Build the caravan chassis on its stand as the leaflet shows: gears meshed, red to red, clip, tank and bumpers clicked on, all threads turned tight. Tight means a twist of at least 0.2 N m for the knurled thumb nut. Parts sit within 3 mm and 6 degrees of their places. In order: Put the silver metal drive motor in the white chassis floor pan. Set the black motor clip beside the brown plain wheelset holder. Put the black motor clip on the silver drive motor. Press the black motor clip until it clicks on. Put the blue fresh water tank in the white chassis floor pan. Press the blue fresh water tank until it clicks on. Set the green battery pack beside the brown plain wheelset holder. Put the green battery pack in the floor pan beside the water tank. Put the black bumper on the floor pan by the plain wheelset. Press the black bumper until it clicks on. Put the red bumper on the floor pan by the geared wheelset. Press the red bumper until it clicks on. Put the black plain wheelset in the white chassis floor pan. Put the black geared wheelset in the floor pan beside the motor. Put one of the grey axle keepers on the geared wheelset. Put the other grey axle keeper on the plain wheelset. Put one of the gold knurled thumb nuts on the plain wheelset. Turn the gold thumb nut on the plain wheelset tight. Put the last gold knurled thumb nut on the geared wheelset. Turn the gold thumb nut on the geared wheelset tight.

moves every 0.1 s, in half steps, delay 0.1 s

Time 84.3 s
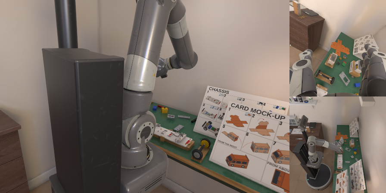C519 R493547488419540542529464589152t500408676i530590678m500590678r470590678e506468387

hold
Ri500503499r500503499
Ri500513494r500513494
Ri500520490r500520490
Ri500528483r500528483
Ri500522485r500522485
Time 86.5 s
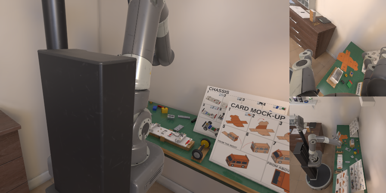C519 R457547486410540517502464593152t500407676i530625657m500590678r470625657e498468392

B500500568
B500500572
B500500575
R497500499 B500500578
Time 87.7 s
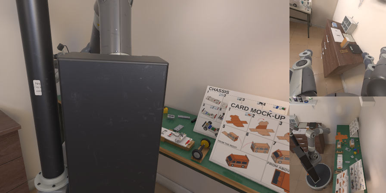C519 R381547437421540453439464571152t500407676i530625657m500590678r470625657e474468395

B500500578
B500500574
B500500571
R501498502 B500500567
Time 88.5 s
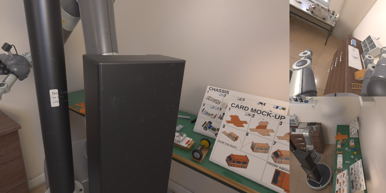C519 R359547389447540425416464540152t500407676i530625657m500590678r470625657e462468388

R501500502 B500500543
B500500537
B500500531
B500500525
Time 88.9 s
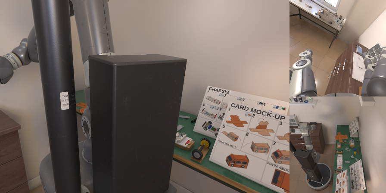C519 R357547374456540419412464530152t500407676i530625657m500590678r470625657e459468386

B500500519
R501500502 B500500512
hold
R501500502 B504500501
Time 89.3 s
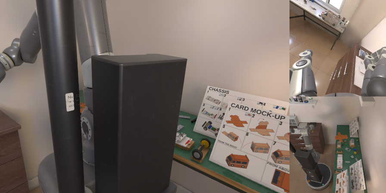C519 R357547369460540418410464526152t500407676i530625657m500590678r470625657e458468385

B512500500
B523500500
B533500500
B542500500
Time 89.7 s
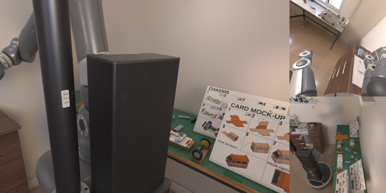C519 R350547376460540418411464526152t500407676i530625657m500590678r470625657e451468391

B549500500
B556500500
B561500500
B564500501
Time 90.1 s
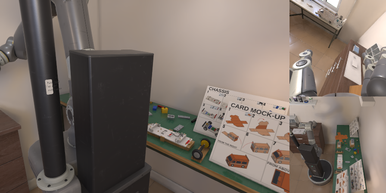C519 R333547393460540418411464526152t500407676i530625657m500590678r470625657e435468409

B565500501
B566500501
B565500501
B562500501
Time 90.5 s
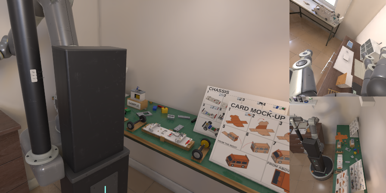C519 R313547414460540417410464526152t500407676i530625657m500590678r470625657e414468430

B556500500
B549500500
B542500501
B534500501
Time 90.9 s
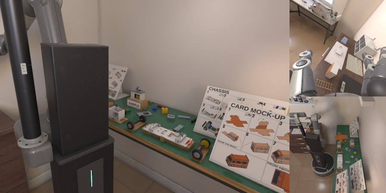C519 R297547430460540417410464526152t500407676i530625657m500590678r470625657e398468446

B524500500
B513500500
B504500498
B500500490
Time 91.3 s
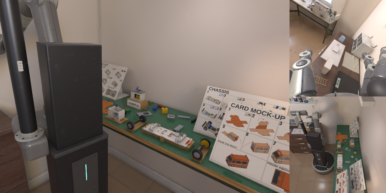C519 R293547435460540417410464526152t500407676i530625657m500590678r470625657e394468451

B500500478
R500500504 B500500466
B500500454
B500500444
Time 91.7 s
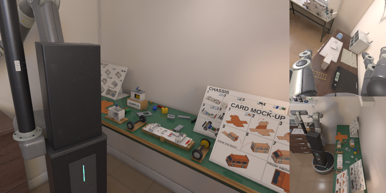C519 R294547447452540422413464535152t500407676i530625657m500590678r470625657e396468453

B500500437
R501500502 B499500432
B499500427
B500500425
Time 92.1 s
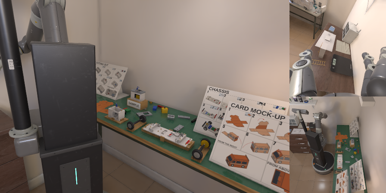C519 R301547473437540433422464552152t500407676i530625657m500590678r470625657e402468457

R501500502 B501500427
B500500430
B500500435
B500500442
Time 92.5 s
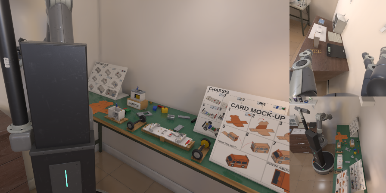C519 R313547498424540448436464568152t500407676i530625657m500590678r470625657e408468461

B500500451
R499500498 B500500461
B500500473
B500500486
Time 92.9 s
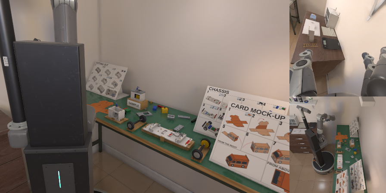C519 R323547510418540458444464575152t500407676i530625657m500590678r470625657e412468461

R497500497
B500500499
B500500498
B500500496
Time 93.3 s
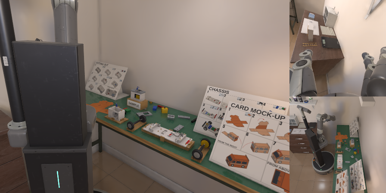C519 R323547511418540459445464576152t500407676i530625657m500590678r470625657e413468461

B500500494
B500500493
B500500492
B500500490
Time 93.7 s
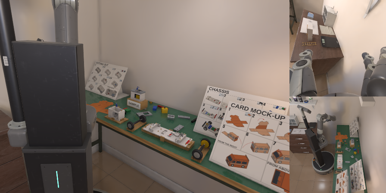C519 R325547513417540461447464577152t500407676i530625657m500590678r470625657e413468461

B500500488
B500500487
B500500487
B500500486
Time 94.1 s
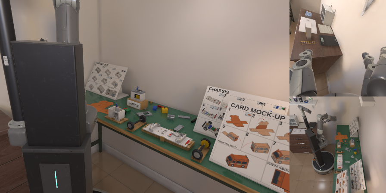C519 R328547516415540464450464579152t500407676i530625657m500590678r470625657e415468462

B500500485
B500500484
B500500484
B500500483
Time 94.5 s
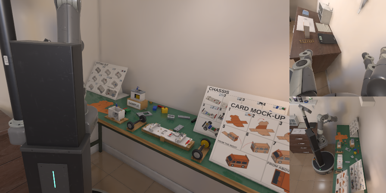C519 R333547521414540468454464581152t500407676i530625657m500590678r470625657e416468462

B500500483
B500500483
B500500483
B500500483
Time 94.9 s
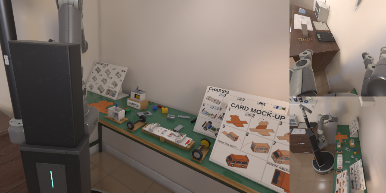C519 R338547525412540473458464583152t500407676i530625657m500590678r470625657e418468462

B500500483
B500500483
B500500484
B500500485
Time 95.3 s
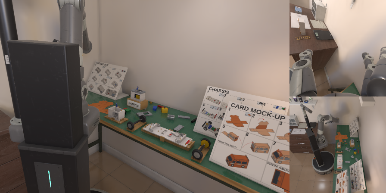C519 R343547529411540478462464585152t500407676i530625657m500590678r470625657e420468462

B500500485
B500500486
B500500487
B500500488
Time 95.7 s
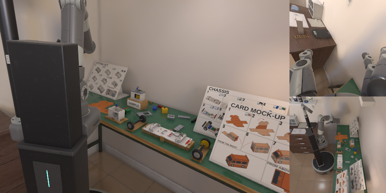C519 R347547532410540481466464587152t500407676i530625657m500590678r470625657e421468462

B500500489
B500500490
B500500491
B500500493
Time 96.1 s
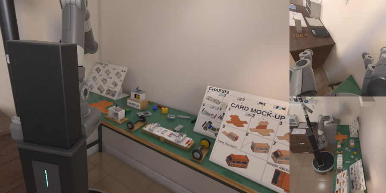C519 R351547535410540484469464588152t500407676i530625657m500590678r470625657e422468462

B500500495
B500500496
hold
hold
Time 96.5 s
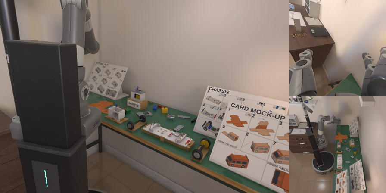C519 R352547536409540485470464588152t500407676i530625657m500590678r470625657e423468462

hold
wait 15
R503500501
R508504505501502497500
R521512515502504495500
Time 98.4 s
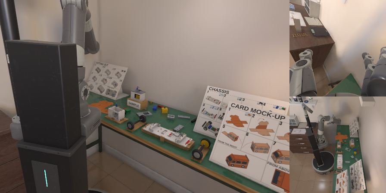C519 R353548536410540486470464588152t500407676i530625657m500590678r470625657e423468462

R539522523505506490500
R559530535508508486500
R577538543508512482500
R596544548508516477500
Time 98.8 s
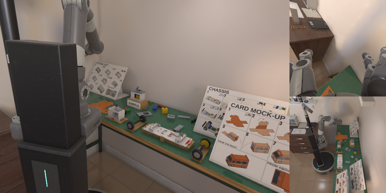C519 R365554544413550494472463589152t500407676i530625657m500590678r470625657e425469463

R615550552511516472500
R636554552512518470500
R657556550512520465500e526502505
R676556543511522461500e529502502
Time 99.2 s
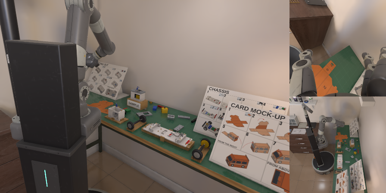C519 R395567555427567510476461589152t500407676i530625657m500590678r470625657e429469465

R693556532510522460500e529504502
R707552520509522458500e528504500
R717546506506524455500e527504498
R723542488503524454500e528504495
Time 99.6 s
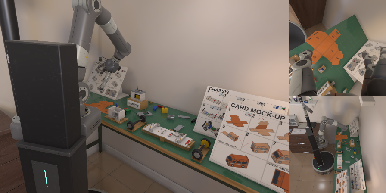C519 R441579560453585524480463591152t500407676i530625657m500590678r470625657e436470466

R723534471502522454500e528504494
R721526455500520455500e527502492
R708520440499518458500e526502490
R698514429497518458500e525502488
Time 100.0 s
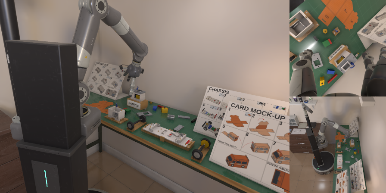C519 R490586550485595529483469594152t500407676i530625657m500590678r470625657e443472465

R680506423496516461500e523502487
R659500419495514465500e519502488
R641498417494512468500e516502487
R620496423494510472500e515502488
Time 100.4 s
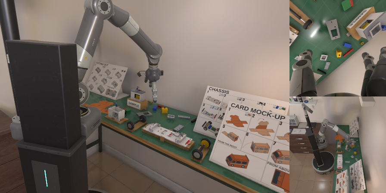C519 R527586532512596525486476596152t500407676i530625657m500590678r470625657e449472463

R596494432493508477500e512502491
R574494443493506481500e508500493
R552494458495506487500e506500493
R533496474498504490500
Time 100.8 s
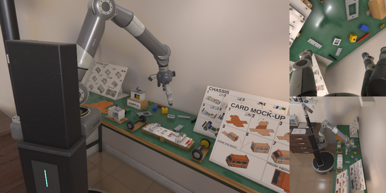C519 R545585519526595520489482598152t500407676i530625657m500590678r470625657e452473461

R513498489
hold
hold
R501500502
